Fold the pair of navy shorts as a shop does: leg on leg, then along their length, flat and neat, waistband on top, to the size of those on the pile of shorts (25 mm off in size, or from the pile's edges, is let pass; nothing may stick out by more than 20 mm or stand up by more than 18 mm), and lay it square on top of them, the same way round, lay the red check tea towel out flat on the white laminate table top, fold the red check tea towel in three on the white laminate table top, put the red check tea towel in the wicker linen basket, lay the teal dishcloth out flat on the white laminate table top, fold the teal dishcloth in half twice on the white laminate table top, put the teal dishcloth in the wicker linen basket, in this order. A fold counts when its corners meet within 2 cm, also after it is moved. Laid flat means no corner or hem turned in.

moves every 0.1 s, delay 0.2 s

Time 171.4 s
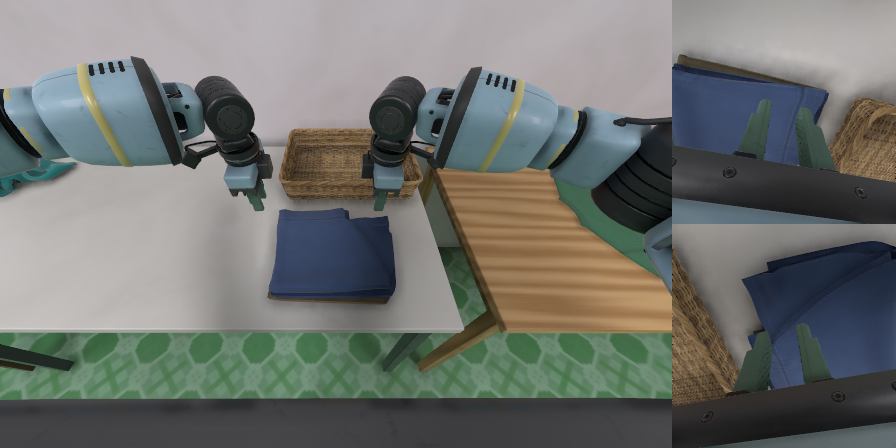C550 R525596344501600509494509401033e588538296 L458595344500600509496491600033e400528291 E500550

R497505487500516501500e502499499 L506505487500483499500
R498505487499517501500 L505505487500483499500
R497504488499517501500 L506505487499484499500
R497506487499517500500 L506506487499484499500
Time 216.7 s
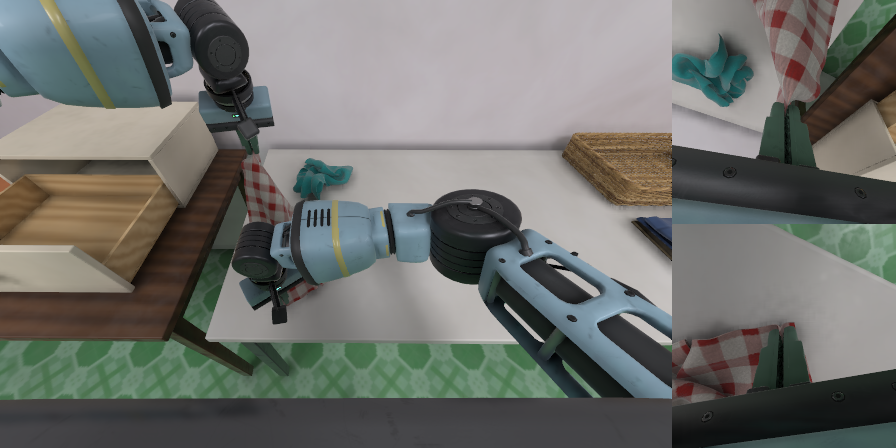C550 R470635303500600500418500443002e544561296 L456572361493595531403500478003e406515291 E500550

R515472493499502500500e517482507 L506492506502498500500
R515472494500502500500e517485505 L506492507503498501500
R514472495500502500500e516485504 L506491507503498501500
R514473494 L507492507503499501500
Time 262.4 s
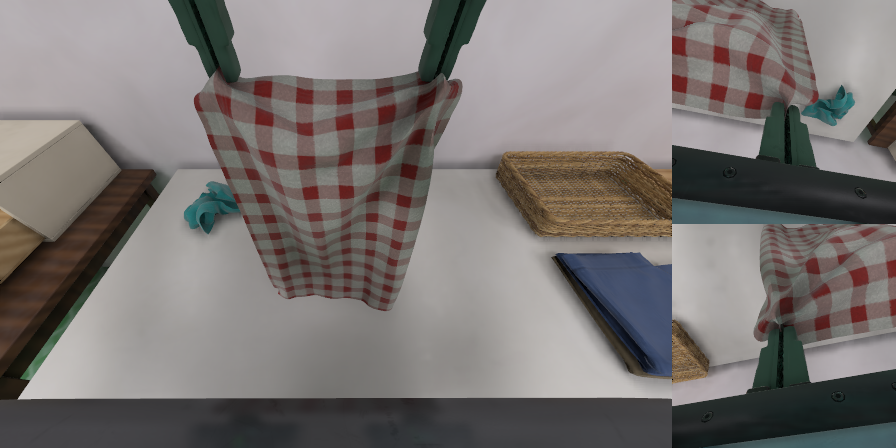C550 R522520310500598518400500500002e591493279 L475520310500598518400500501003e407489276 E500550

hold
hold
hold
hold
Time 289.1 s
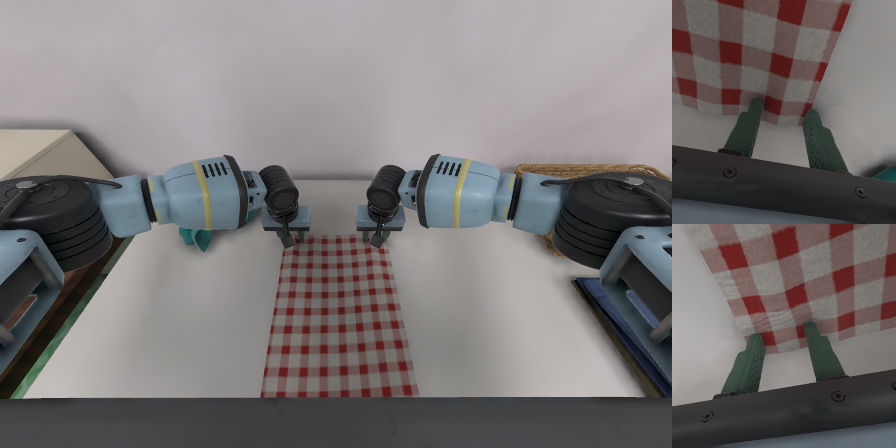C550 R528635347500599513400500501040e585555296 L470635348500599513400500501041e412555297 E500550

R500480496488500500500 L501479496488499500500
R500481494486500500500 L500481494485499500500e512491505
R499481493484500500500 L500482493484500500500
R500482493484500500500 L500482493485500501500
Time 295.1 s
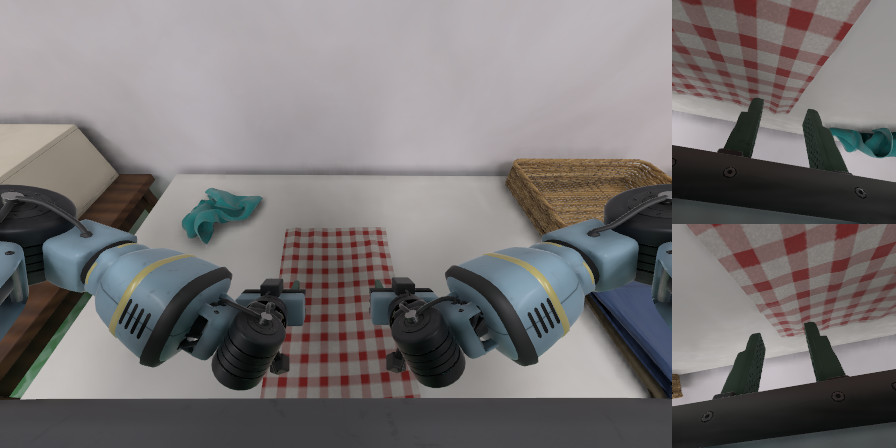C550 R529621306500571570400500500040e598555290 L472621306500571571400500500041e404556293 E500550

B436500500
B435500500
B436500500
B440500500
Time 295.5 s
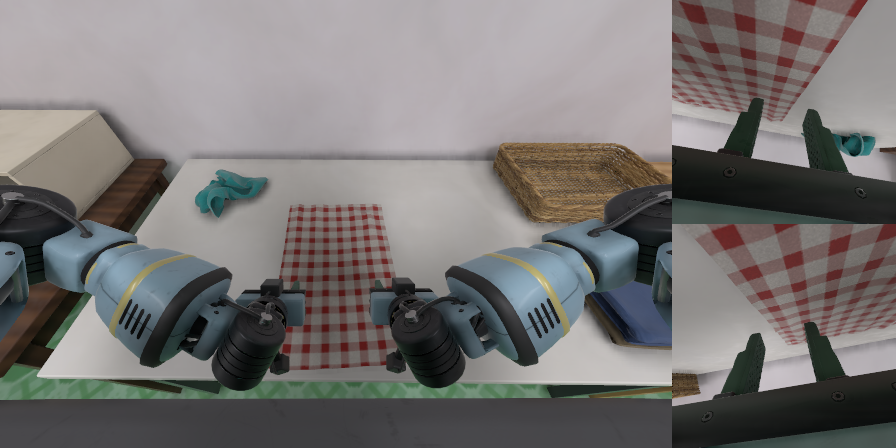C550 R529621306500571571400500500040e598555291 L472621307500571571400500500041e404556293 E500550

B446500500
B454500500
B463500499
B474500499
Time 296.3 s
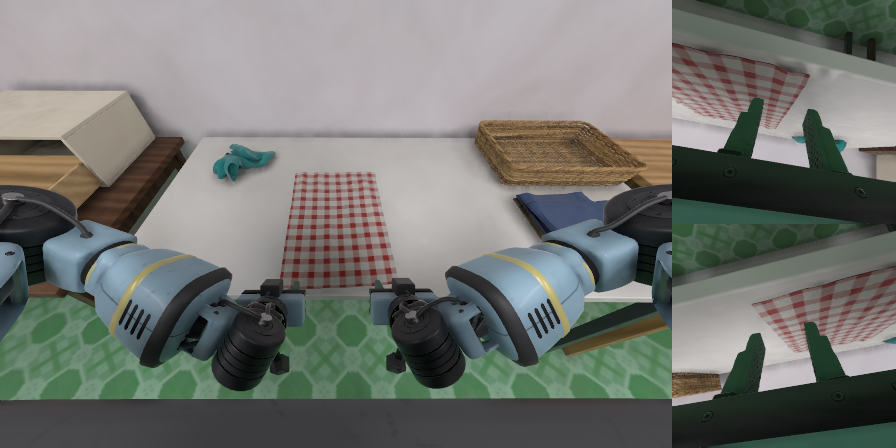C549 R529621307500571571400500500040e598556292 L472621307500570571400500500041e404556294 E500550

hold
hold
hold
hold
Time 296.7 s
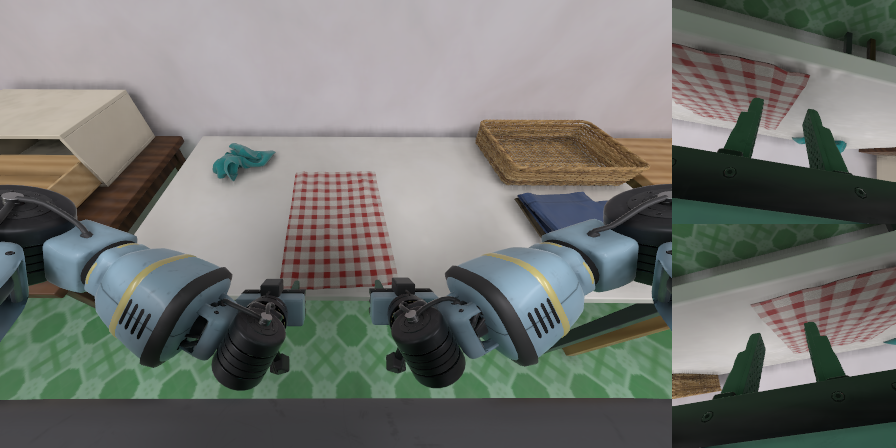C550 R529621306500571571400500500040e598555291 L472621307500571571400500500041e404556293 E500550

R500504504502500500500 L500504504501500500500
R500508509503500500500 L500508508503500500500
R500513514505500500500 L501513512505500500500
R499516517507500500500 L501516515507500500500
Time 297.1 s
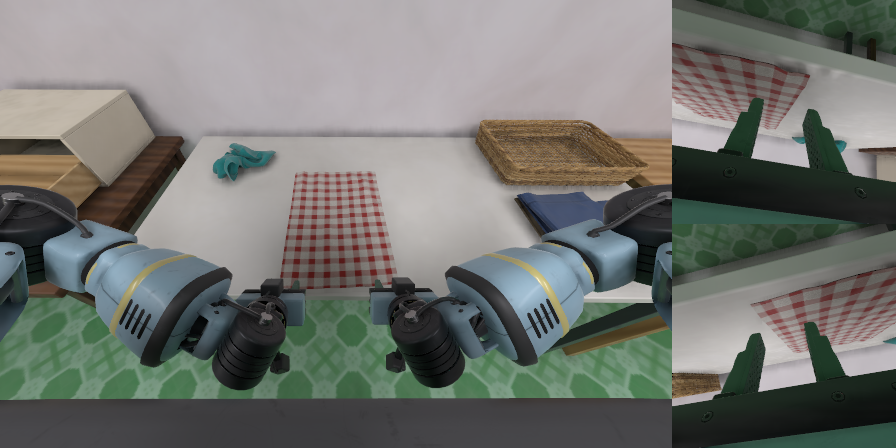C550 R529621307500570571400500500040e598556291 L472621307500570571400500500041e404557293 E500550

R500519517507500500500e494511500 L501519516507501500500
R500519515505500500500e494510500 L500520514505501500500
R500517510503500500500e496509499 L500517509503500500500
R500514505e497508499 L500513504
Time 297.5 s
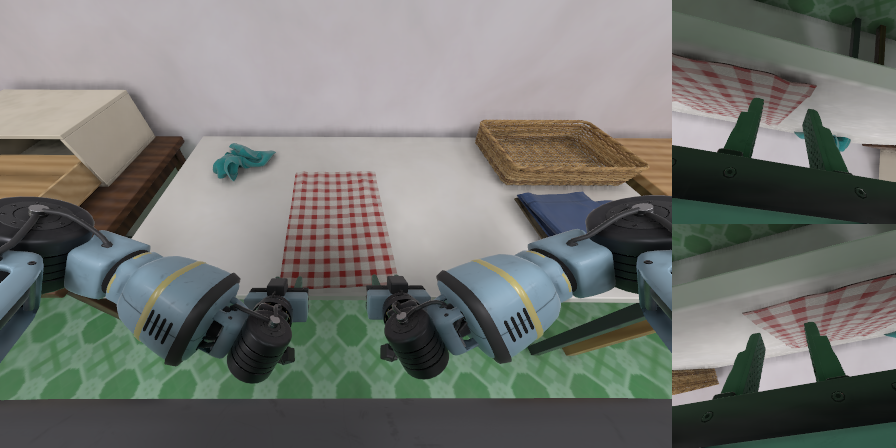C550 R529628314500563577400500500040e596560291 L473628313500564577400500500041e406561293 E500550

R500508502 L500507502
hold
hold
R498503500 L502503500
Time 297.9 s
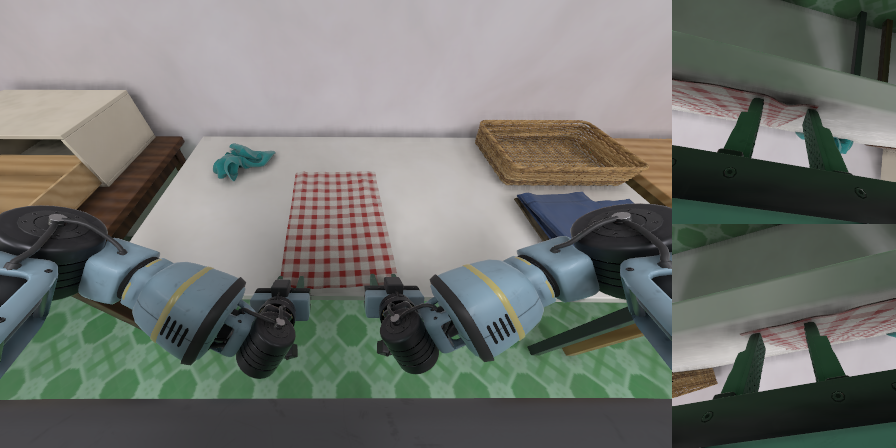C550 R529633317500561579400500500040e594563291 L473633316500561579400500500040e407564293 E500550

R496503500 L504503500
R495503499 L505503500
R495503499 L505503500
Le505499502
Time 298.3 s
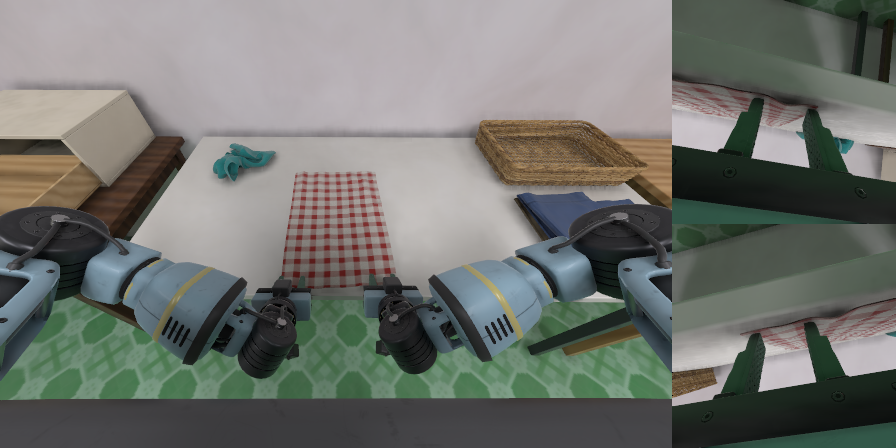C550 R528633317500561580400500501040e594564291 L474633316501561579400500500040e408565293 E500550

R498503500
hold
R500503500
R500503500499500500496 L501503499499500500496
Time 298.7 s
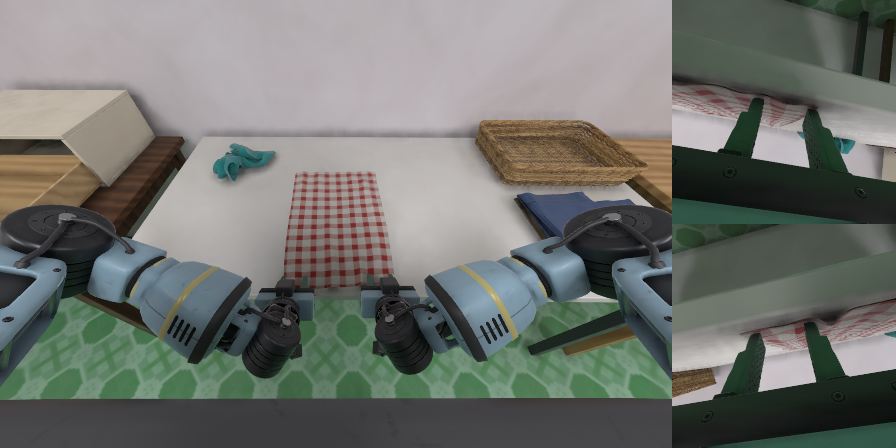C550 R527633317501561580400500501040e593564292 L475633317500561579400500500040e409565294 E500550

R499503500 L502503499
R497503500499500500496 L504503500499500500496
R495503499 L505503500499501501496
R495503499498500500496 L505503499499501501496
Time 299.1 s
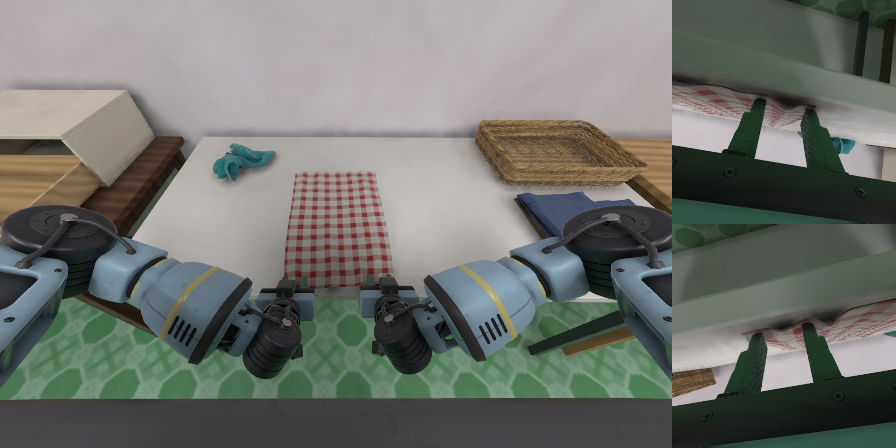C550 R527633317500561580400500501036e592565292 L475633316501561580400501500036e410565294 E500550

L503503499498500500496
R499503500499500500496 L501503500498500500496
L500503500499500500496
R500503500499500500496 L499503500499500500496
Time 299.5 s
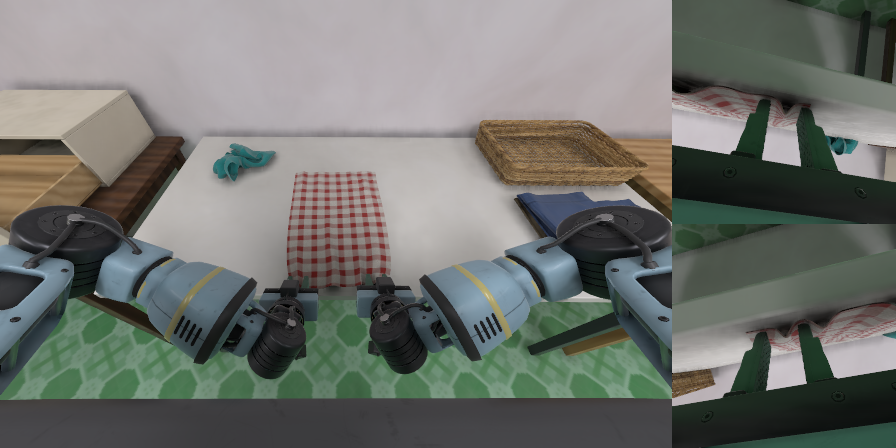C550 R525633317501561579400500501029e591565292 L477633316501561579400500501028e411566294 E500550

L499503500499500501496
R500503500499500500496 L499503500499500501496
L499503499499500500496
R501503499499500500496 L499503499499500500496
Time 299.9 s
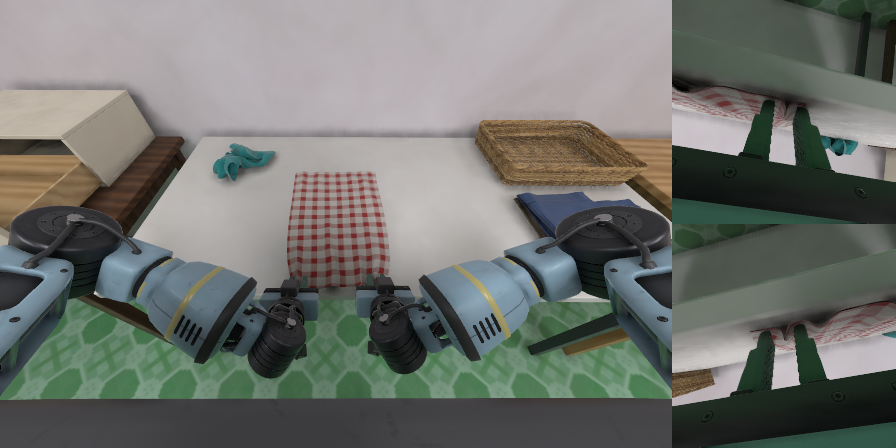C550 R525633317500561579400500501021e591565292 L477633317501561579400500501020e411566294 E500550

L499503500499500501496
R501503500499500499496 L499503500499500501495
L499503500499500500496
R500503500498500500497 L499503500499500500497
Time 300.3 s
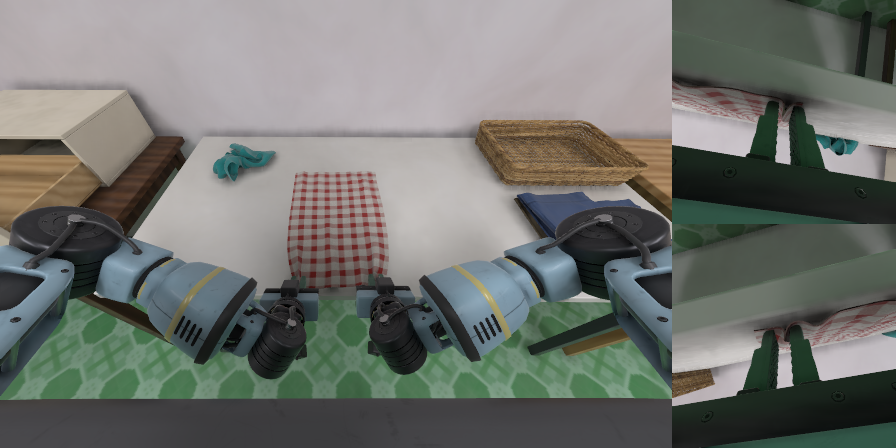C550 R525633317500561580400499501013e591565292 L477633316501561580400500501013e411566294 E500550

hold
R501503500499500500497 L499503500498500501497
hold
hold
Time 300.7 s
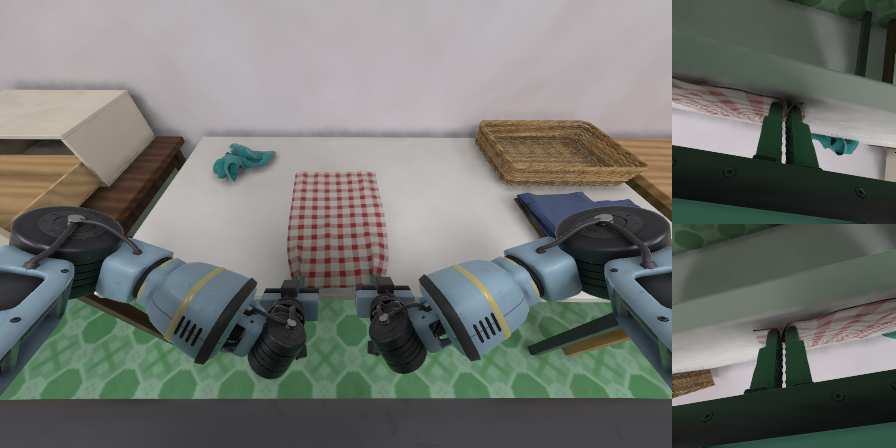C550 R525633317500561579400500501005e591565292 L477633316501560580400501501006e411566294 E500550

R501499502496500499500e501492502 L499498502497499500500
R501494505494500499500e503486503 L499493505494499500497
R501486509492500500500e507480503 L499486509492500500500
R501480510490500500500e510476502 L499482510490500500500e491475503
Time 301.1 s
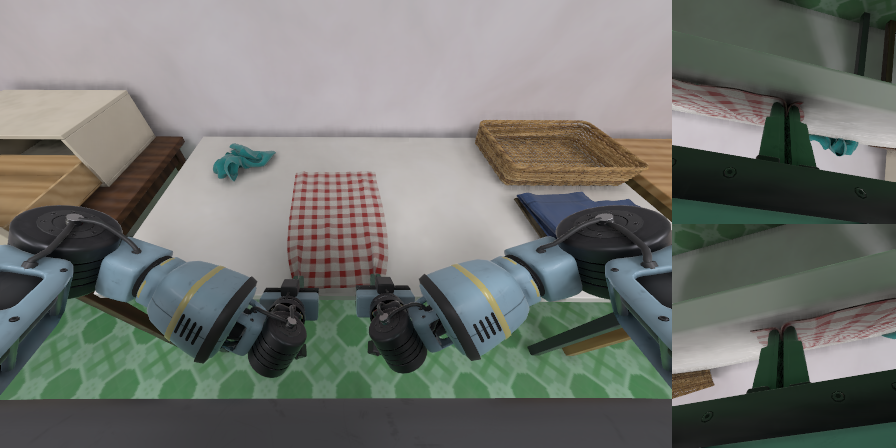C550 R525633317500562578400500500002e591564292 L477633317500562578400500501002e411565294 E500550

R500480512489500500500e509475501 L500481512489500500500e492473503
R500483514489500500500e507477501 L500483515489500500500
R500487515487501500500e505478501 L499488515487500500500
R500489515485500500500 L499490515485500500500
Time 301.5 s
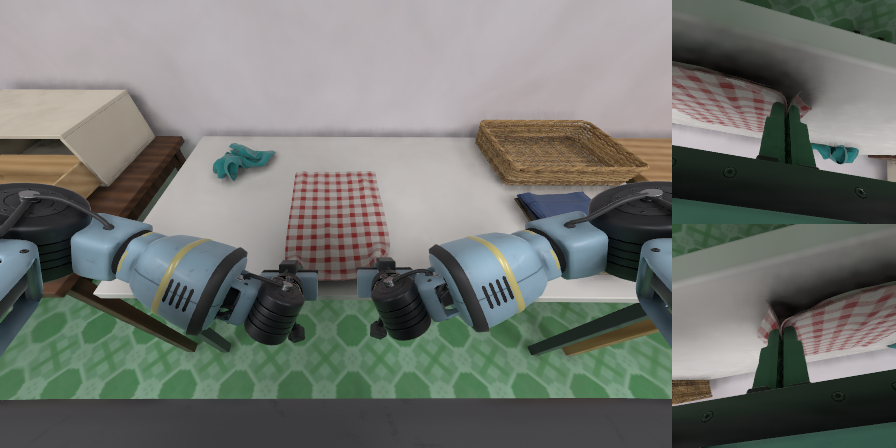C550 R525626321500572569400500500002e594555293 L477626321500572569400500501002e407555295 E500550

R500490516484500500500 L500490516484500500500
R500490518483500500500 L500490518483500500500
R499489518483500500500 L500489518483500500500
R499490518484500500500 L500490518483500500500
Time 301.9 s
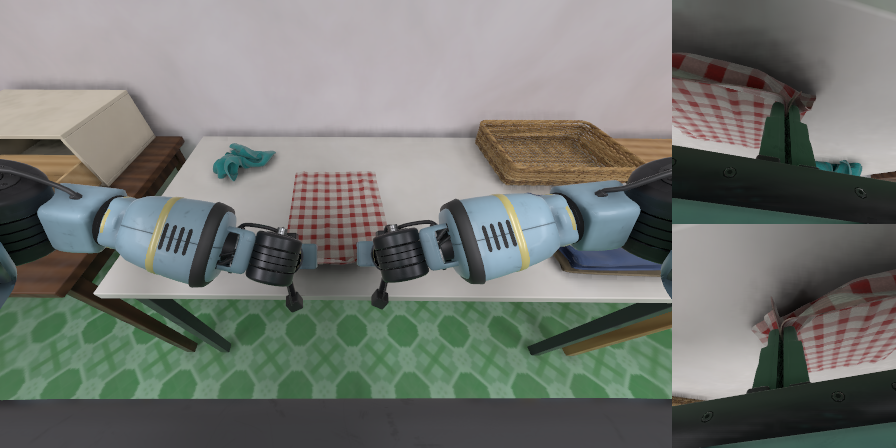C550 R525621328501585552400501500002e596546293 L477621328500585552400500501002e405547295 E500550

R500492517484500500500e490491504 L500491518484500500500
R500492517484500501500e487493505 L500493518484500500500
R499493518483500501500 L499494518484500500500
R499496519483500500500 L500495519484500500500
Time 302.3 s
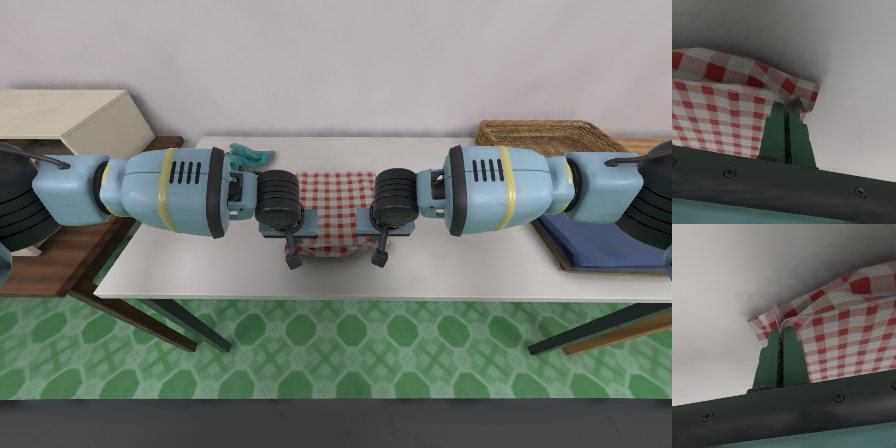C550 R525617335501594533400501500002e593541294 L477617335500595533400500501002e407543296 E500550

R499498519484500500500 L500497519484500501500
R500498519484500500500 L500497519484500501500
R500497518485500500500 L500497519484500500500
R500497517485500500500 L499497518485499500500
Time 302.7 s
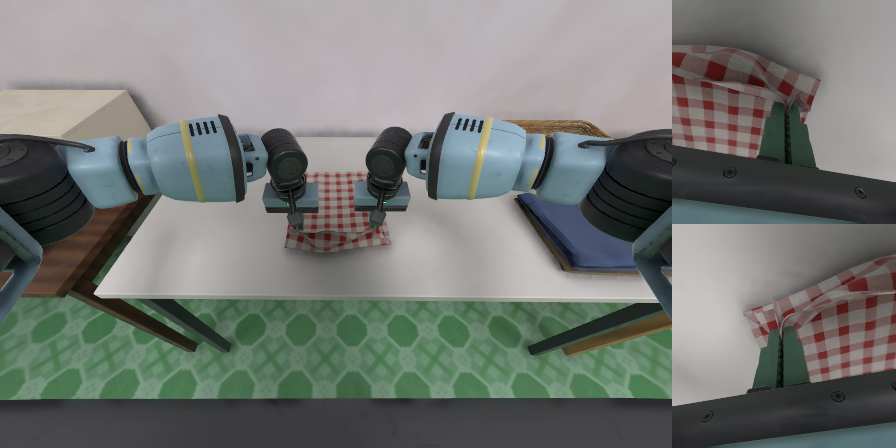C550 R525615345500600506400500501002e585542297 L477615344500600506400500501002e415543298 E500550

R500498515488500499500 L499498515488499500500
R500499511491500499500 L499498511491500500500
R500499506495500500500 L500499506
L500500502
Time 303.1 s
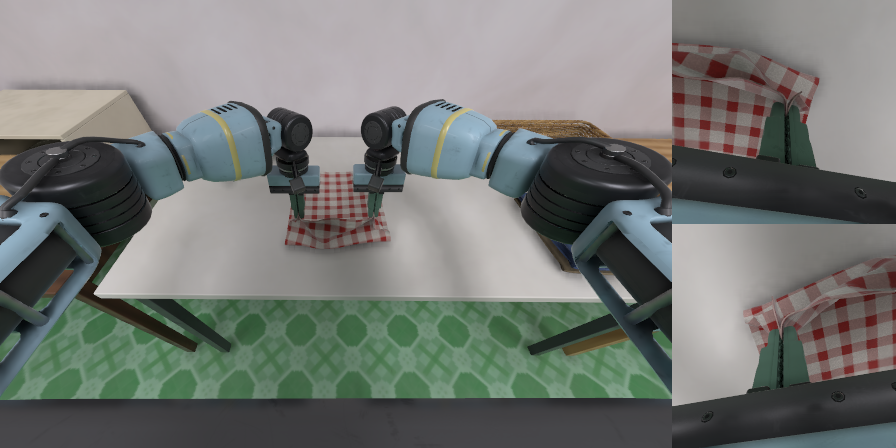C550 R525613351499599485400500500002e570546300 L477613351500599485400500500002e430547301 E500550

hold
hold
hold
L499500500499500500500
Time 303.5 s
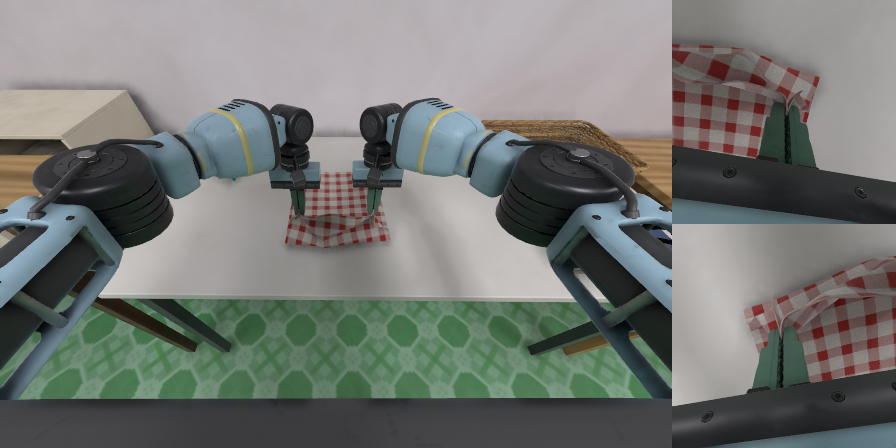C550 R525613354500598479400500500002e564547300 L477613353500598480400500501002e435548301 E500550

L500500500
hold
hold
hold
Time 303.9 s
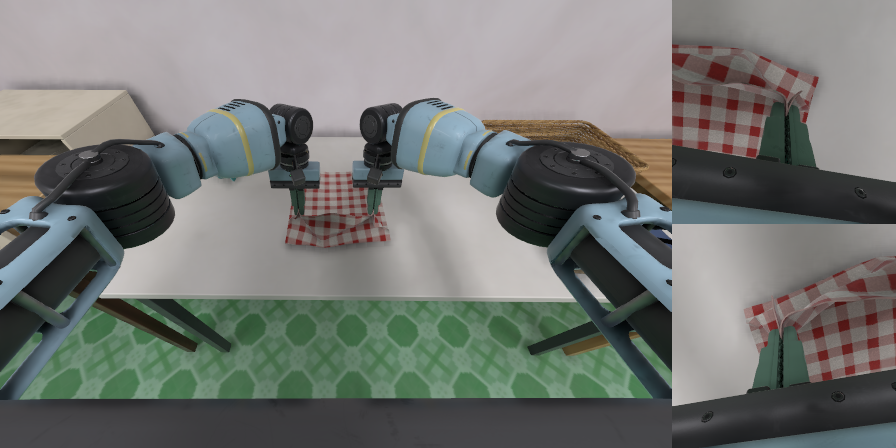C550 R525613354500598479400500500002e564547300 L477613353500598479400500501002e435548301 E500550

hold
R500500499 B501500500
R500500498 L500500498
R500500498 L500500498 B502500500
R500500497 L499500497 B503500500
R500500496 L500500496e494495500 B505500500
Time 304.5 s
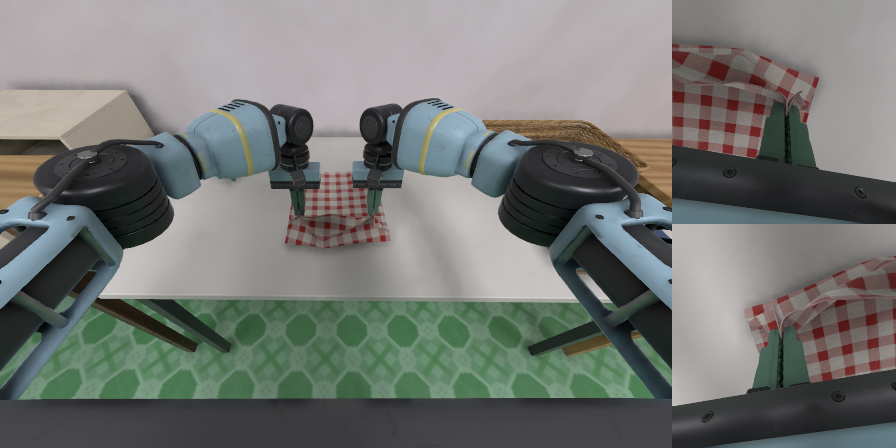C550 R525613353500598479400500500002e565547300 L477613353500598479400500501002e435548301 E500550

R500500496 L500501495 B505500500
R500500495 L500500495 B506500500
R500500494 L500499493 B506500500
R500500493 L500500492 B507500500
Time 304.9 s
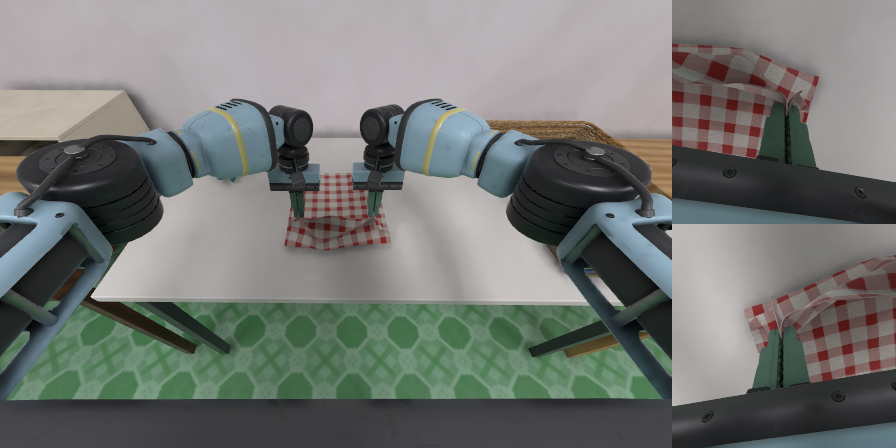C550 R525613351500598479400500500002e567547300 L477613351500598479400500501002e433546301 E500550

R500500492e508495499 L500501492 B508500500
R501500491 L500500492 B509500500
R500500490 L500500491 B510500500
R500501489 L500501489 B511500500
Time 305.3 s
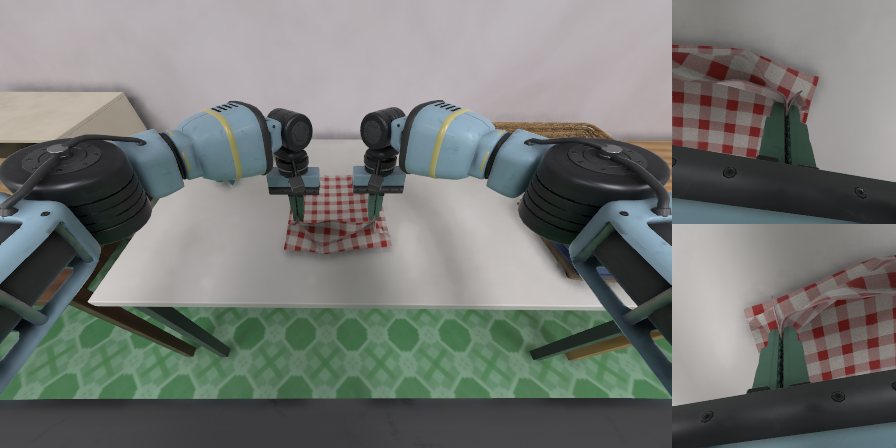C550 R525613348500598480400500500002e571546299 L477613348500598479400500501002e429546300 E500550

R500500489 L500500489 B511500500
R500500488 L500500488 B512500500
R500500487 L500500487 B512501500
R500500487 L500500487 B513501500
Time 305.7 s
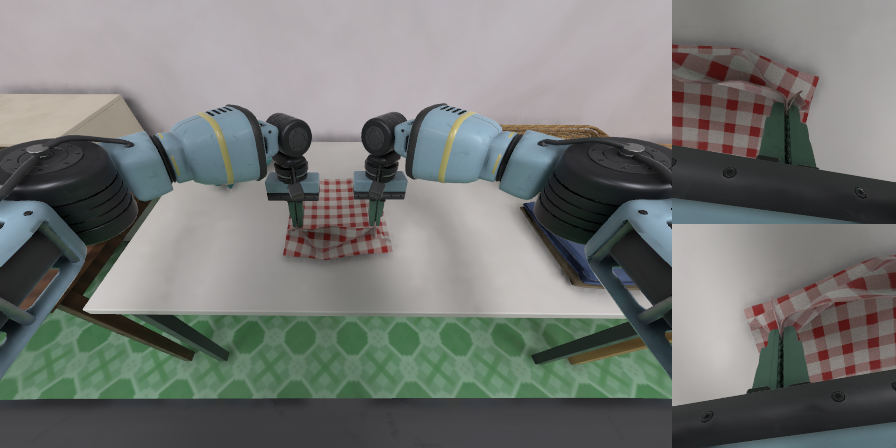C550 R525613344500598479400500500002e576545299 L477613343500598479400500501002e425546300 E500550

R500500487 L500500487 B514500500
R500500487 L500500486 B514500500
R501501486 L501501485 B515500499
R501500484 L500500484 B515500499
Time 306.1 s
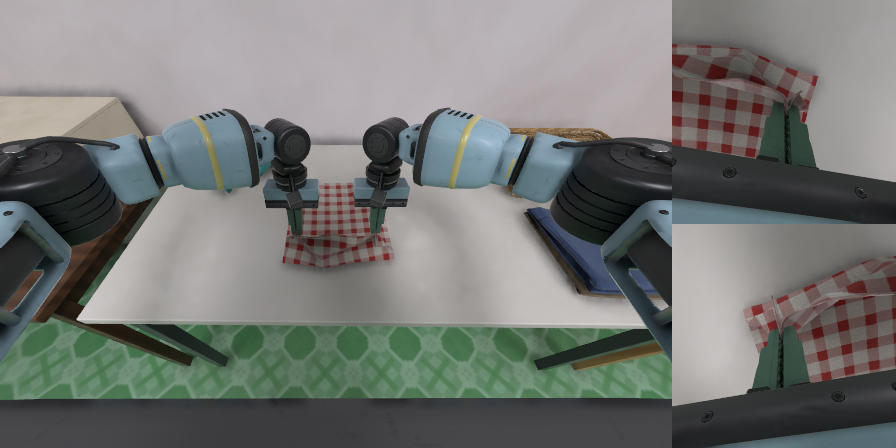C550 R525613337500598479400500500002e580545298 L477613337500598479400500501002e420545299 E500550

R500500484e508495499 L500500485 B516500500
R500500484 L500500485 B516500500
R500500484 L500501484e492496498 B516500500
R501500484 L500500483 B516500500
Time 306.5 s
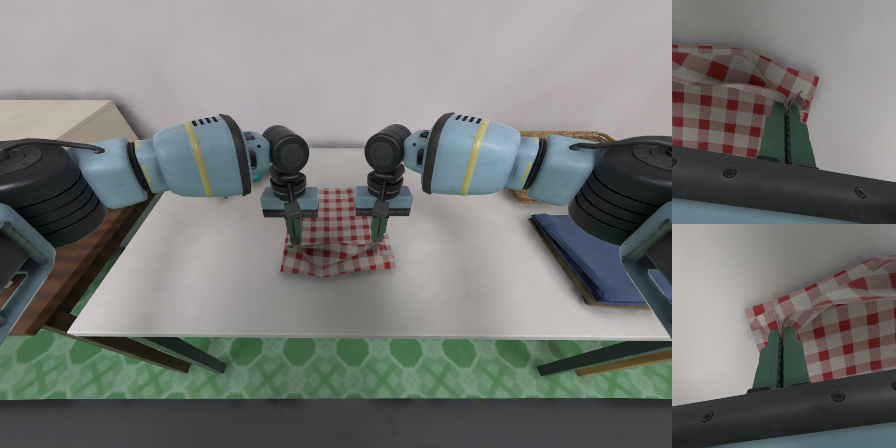C550 R525613331500598479400500500002e585544296 L477613330500598479400500501002e416545298 E500550

R501500483 L500500483 B517500500
R500500483 L500500483 B517500500
R500500484 L500501483 B517501500
R500500483 L500500483 B518501500
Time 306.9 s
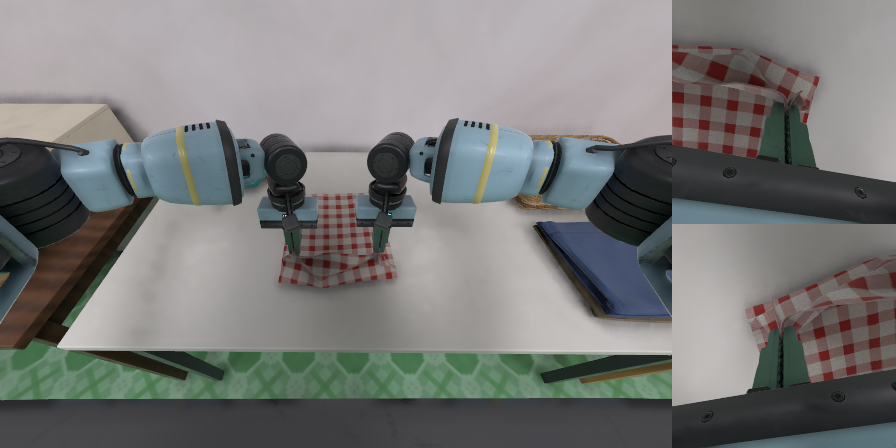C550 R525613323500598479400500500002e589543295 L477613323500598479400500501002e412544297 E500550

R500500482 L500500482 B518500500
R500501482 L500500483 B517500500
R500501483 L500500483 B517500500
R500500483 L500500482 B517500500
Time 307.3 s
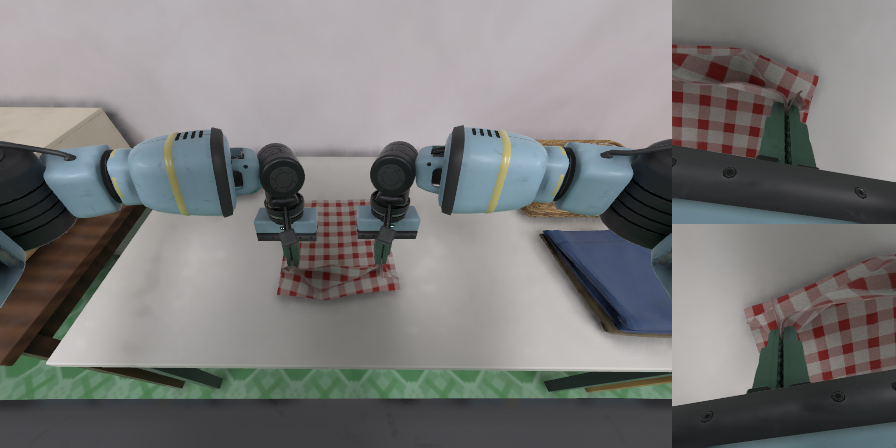C550 R525613316500598479400500500002e592543294 L477613315500598479400500501002e409544295 E500550

R500500483 L500500482e495496498 B518500500
R501500483 L500501483 B517500499
R501500483e505496498 L500500484 B517500499
R500500483 L500500483 B517500500
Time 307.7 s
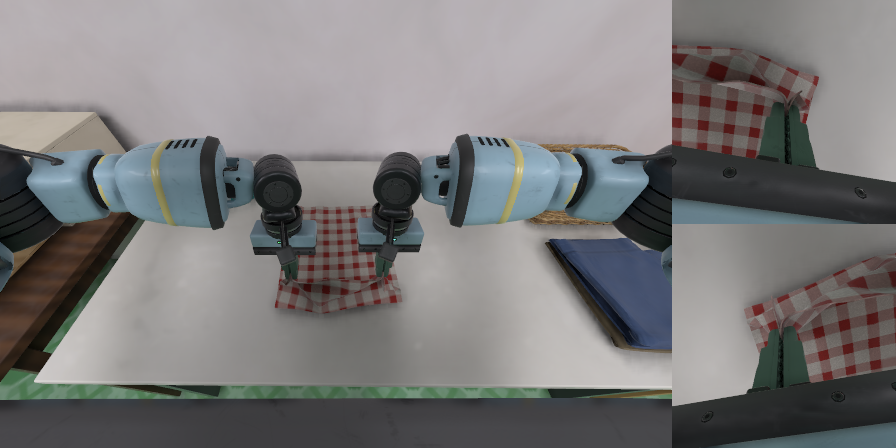C550 R525613308500598479400500500002e595543293 L477613308500598479400500501002e406543294 E500550

R500500483 L500500484 B516500500
R500500484 L500501484 B516501500
R500500484 L500500484 B516501500
R500500485 L500500485 B515500500
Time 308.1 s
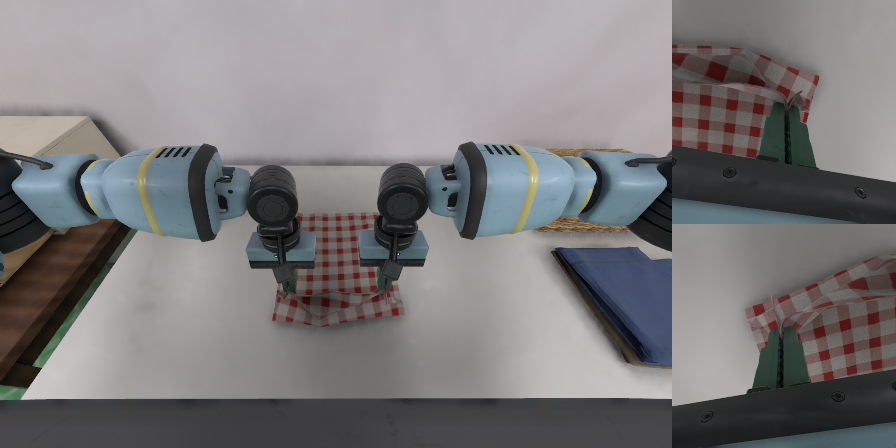C550 R525613301499598479400500500002e597542292 L477613300500598479400500501002e404543294 E500550

R500500486 L500500485 B515500500
R501500486 L501500485 B515500500
R500500486 L500500487 B514500500
R500501487 L500500487 B513500500
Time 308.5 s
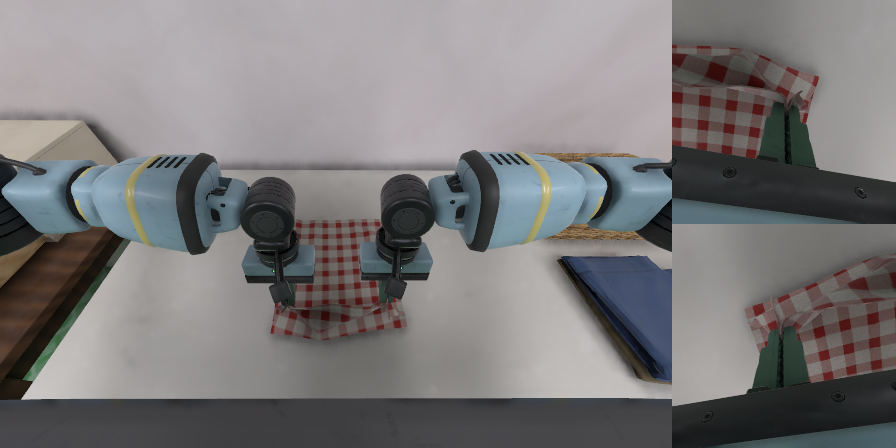C550 R525613294499598479400500500002e598542291 L477613294500598479400500501002e403544293 E500550

R500500487 L500500487 B512500500
R500500487 L500500487e500497500 B512500500
R500500489 L500500489 B511500500
R500500490e499496500 L500500490 B511500500
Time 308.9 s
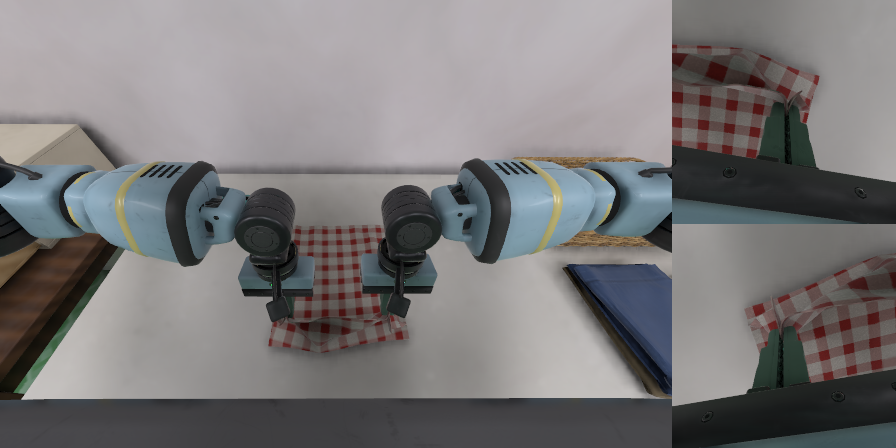C550 R525613289499598479400500500002e599543292 L477613289500598479400500501002e402544294 E500550

R500500490 L500500490 B510500500
R500500491 L500500491 B509500500
R500500491 L500500491 B508500500
R500500492 L500500492 B508500500
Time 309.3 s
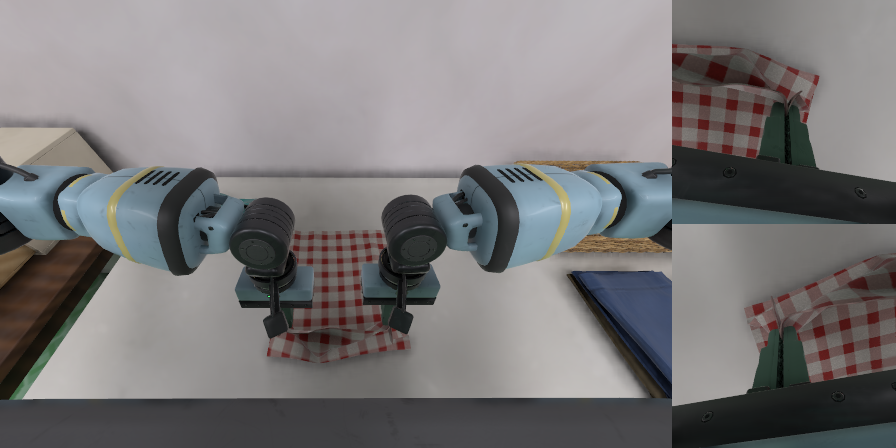C550 R525614284499598479400500500002e600542291 L477613284500598479400500501002e402543293 E500550

R500500493 L500500493 B507500500
R500500495 L500500494 B506500500
R500500495 L500500495 B505500500
R500500496 L500500496 B504501500
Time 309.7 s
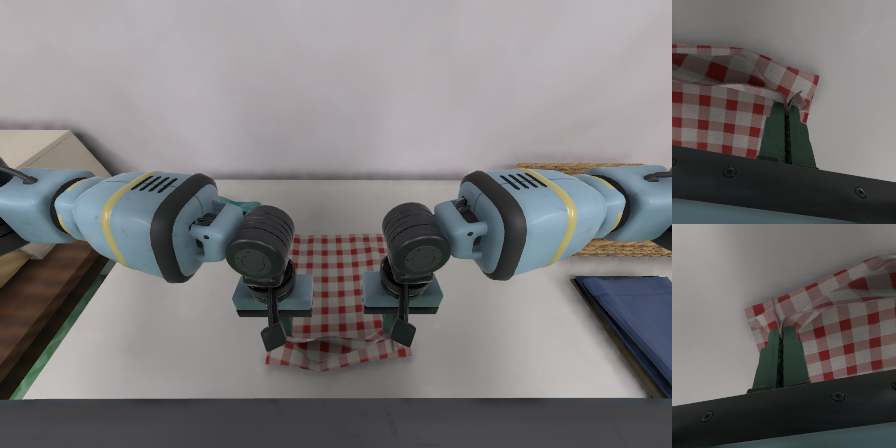C550 R525613281499598479400499500002e600542291 L477613280500598479400500501002e402543293 E500550

R501500497 L500500497 B503501500
R500500497 L500500497 B503500500
hold
hold
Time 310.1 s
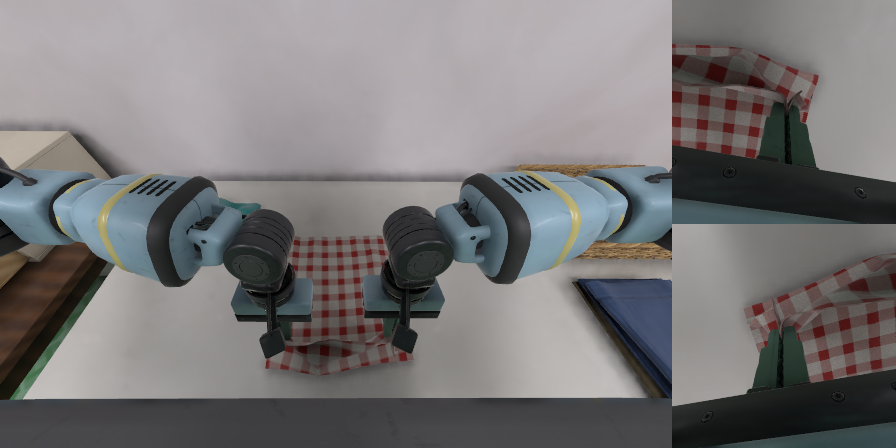C550 R525613280499598479400499500002e600542291 L477613279500598479400500501002e402544294 E500550

hold
hold
hold
hold
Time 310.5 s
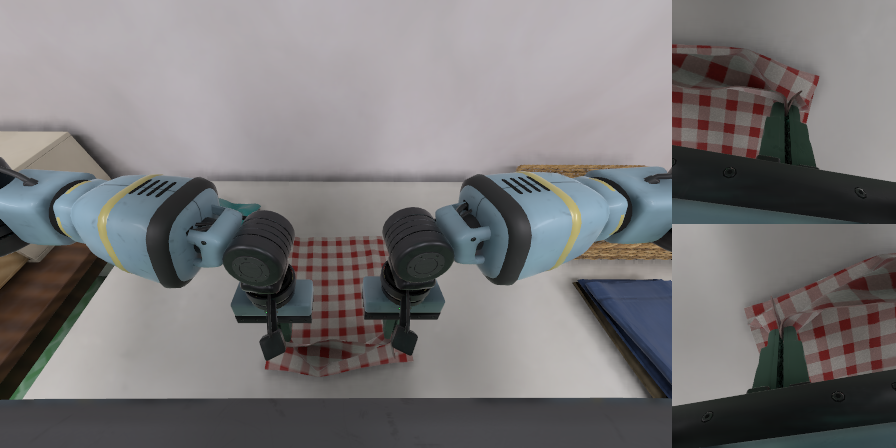C550 R525613279499598479400499500002e600543292 L477613279500598479400500501002e402544294 E500550

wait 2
R500502503497500500500 L500502503497500500500
R499504507494500500500 L500504507494500500500
R499507511490500500500 L499507511490500500500
R499509514487500500500 L499509513487500500500
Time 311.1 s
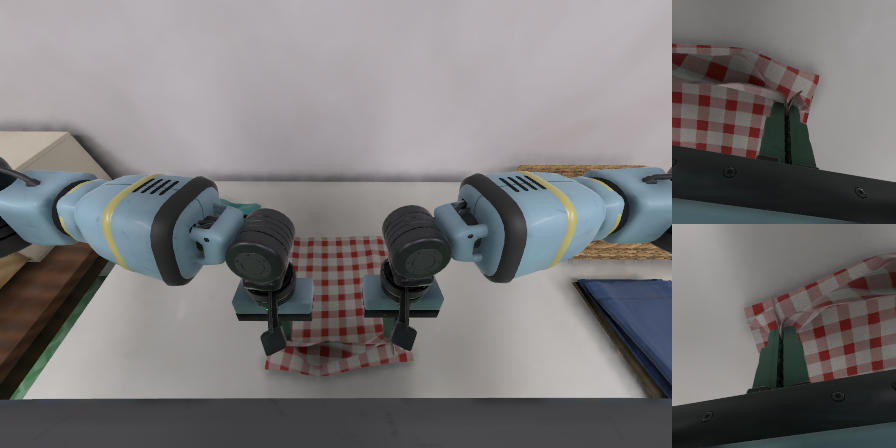C550 R525614280499597476400500500002e600543292 L477614280500597476400500501002e402544294 E500550

R499509515486500500500 L499510514486500500500
R499509515486500500500 L499509515486500500500
R499509515486500500500 L499509515486500500500
R499509515486500500500 L499509515486499500500
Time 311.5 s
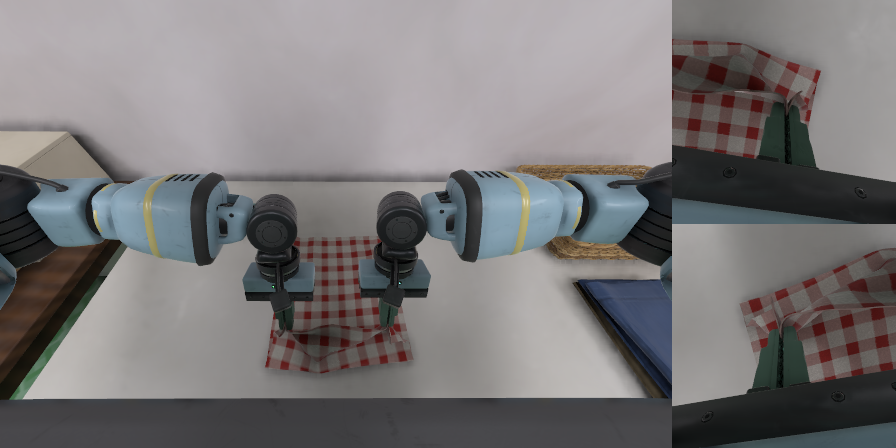C550 R524617285499592460400500500002e598548292 L477617284500592460400500501002e403549294 E500550

R499509515488500500500 L499509515488499500500
R499510515490500500500 L500510515491500500500
R500511515492500500500 L500512515492501500500
R500512515492499500500 L500512515492500500500
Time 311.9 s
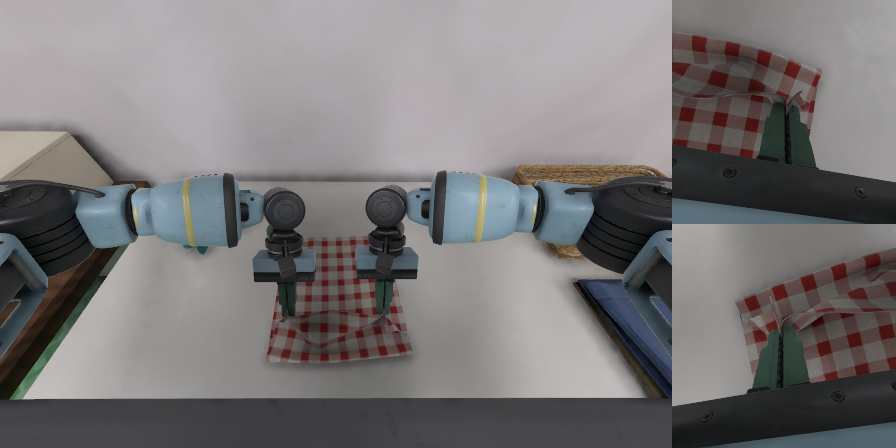C550 R524621292499582442400500501002e592554294 L476621291501582442400500500002e408555295 E500550

R500512515492500500500 L500512515492500500500
R499512515492500500500 L500511515492500500500
R500512515493500499500 L500512514492500501500
R500512514493500499500 L500512515493500501500
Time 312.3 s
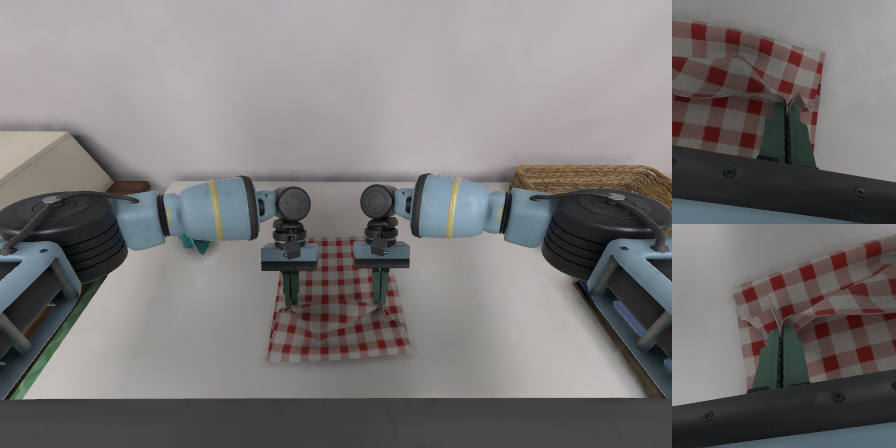C550 R524626298499574432400500500002e585560295 L476626298500574433400500500002e415561296 E500550

R500511511494500500500 L500510512494500500500
R500508508496500500500 L500507508496500500500
R500504504498500500500 L500504504
hold
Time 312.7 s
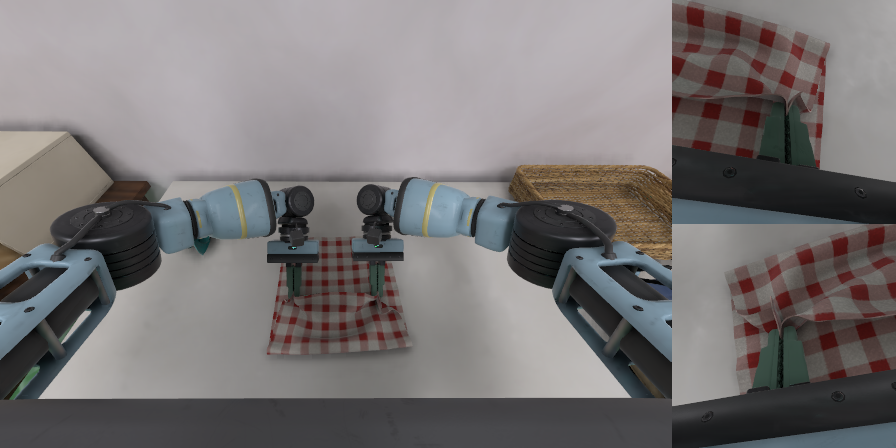C550 R524632305500565424400500500002e575566296 L476631304500565424400500500002e424566296 E500550

L500500500500500500500
hold
R500500500500500500528 L500500500500500500528
R502499500e500496501 L499500500e500497501
R504499500 L497500499e498496501
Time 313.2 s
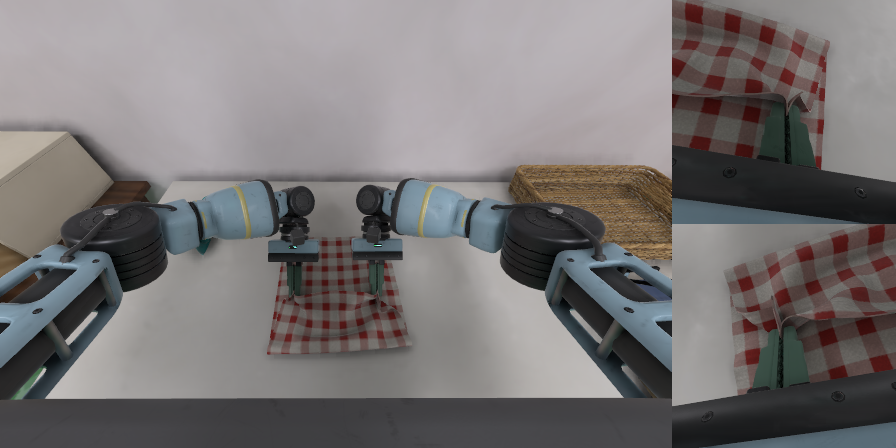C550 R524632305500564423400500500002e573567296 L476632305500564424400500500002e426567297 E500550

R504499500 L495500499
R504501499 L495500499
R505500499 L495499500
R505499499 L495499500
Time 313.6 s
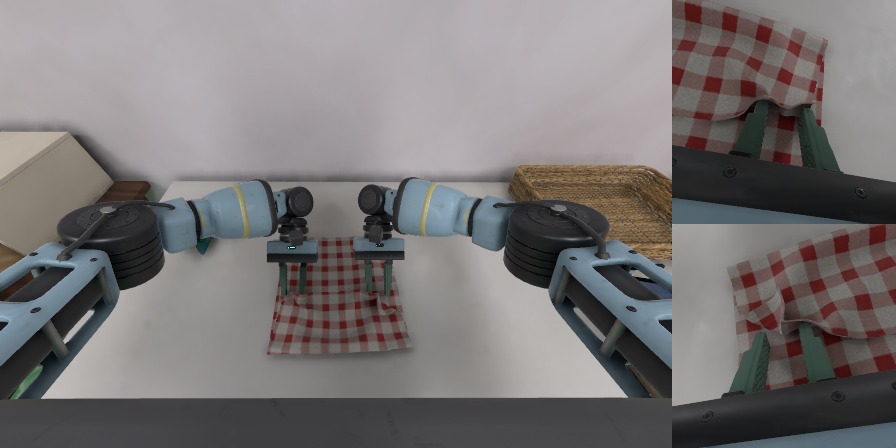C550 R525632305500564423400500500030e574566296 L475632304500565424400500500030e425566297 E500550

hold
hold
hold
R501498505502500500500 L500498505502500500500
